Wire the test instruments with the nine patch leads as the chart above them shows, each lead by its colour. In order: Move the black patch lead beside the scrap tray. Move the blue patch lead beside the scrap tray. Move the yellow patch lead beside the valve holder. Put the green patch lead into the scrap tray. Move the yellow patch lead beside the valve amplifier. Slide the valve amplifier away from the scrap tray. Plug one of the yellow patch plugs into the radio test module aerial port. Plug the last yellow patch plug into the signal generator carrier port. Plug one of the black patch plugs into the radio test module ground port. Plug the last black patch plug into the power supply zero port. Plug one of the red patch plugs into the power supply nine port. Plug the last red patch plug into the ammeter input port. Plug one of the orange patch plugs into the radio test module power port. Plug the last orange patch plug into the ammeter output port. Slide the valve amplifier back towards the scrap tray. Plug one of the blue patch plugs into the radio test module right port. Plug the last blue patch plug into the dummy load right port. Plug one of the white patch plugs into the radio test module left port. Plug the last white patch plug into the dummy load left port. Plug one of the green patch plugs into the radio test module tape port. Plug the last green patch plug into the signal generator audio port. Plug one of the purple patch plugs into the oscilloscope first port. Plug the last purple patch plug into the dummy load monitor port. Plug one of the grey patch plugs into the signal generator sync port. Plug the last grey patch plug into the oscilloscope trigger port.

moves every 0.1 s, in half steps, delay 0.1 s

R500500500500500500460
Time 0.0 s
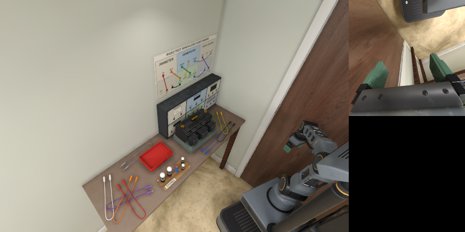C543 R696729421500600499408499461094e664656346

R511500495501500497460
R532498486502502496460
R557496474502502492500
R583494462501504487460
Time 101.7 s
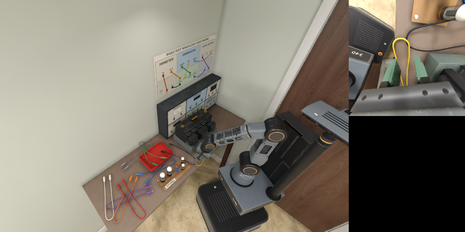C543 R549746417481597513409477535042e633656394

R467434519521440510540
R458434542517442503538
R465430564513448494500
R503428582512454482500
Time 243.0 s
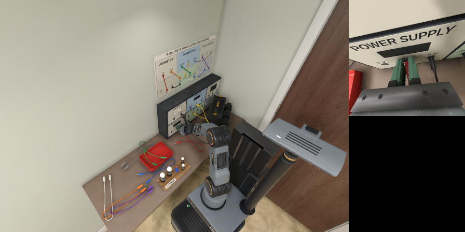C543 R510745479442555561572500569010e557660389

R485496517
R483496518
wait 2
R489498509
R497498502502500503510
R497500499502500503507
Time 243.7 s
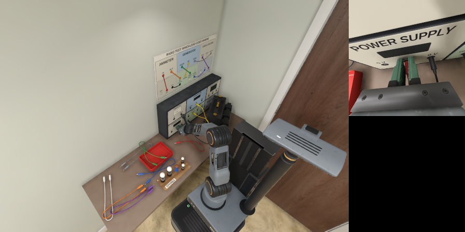C543 R510745479442555561572500569010e557660388

hold
hold
hold
hold
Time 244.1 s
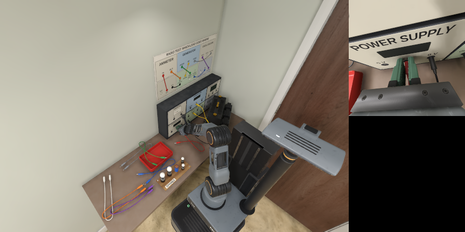C543 R510745479442554561573500569010e557660388

hold
R499500498
hold
R506502494
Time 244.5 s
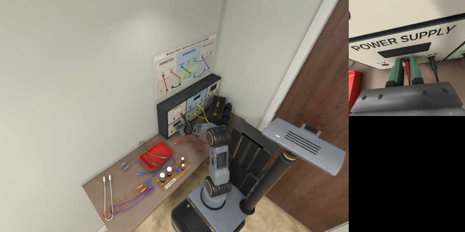C543 R510744479442553561572500569017e557660388

R512502490500500500483
R511502491
hold
hold
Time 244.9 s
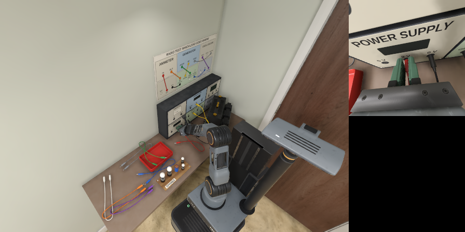C543 R511745478441553562572500569010e557660388

hold
hold
R499500498
R495498503
R493498507
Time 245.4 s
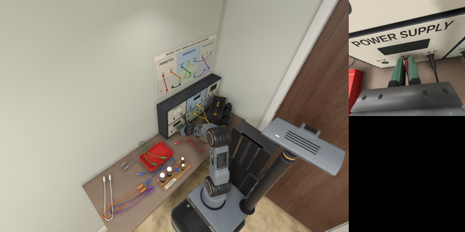C543 R511745478442553561572500569010e557660388

R488498510
R484498515
R480498520
R477496523
